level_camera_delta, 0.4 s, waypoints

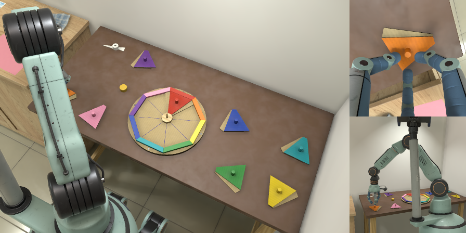R -438 969 750, 0 100 1, -100 0 -4, 27, tips 0 -22 146, 19 11 147, -18 11 146. Base. Camera 1025, 0 84 54, 100 0 0

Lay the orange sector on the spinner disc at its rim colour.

R501521500500500500501t500500500i501501500m500500500 B500500500
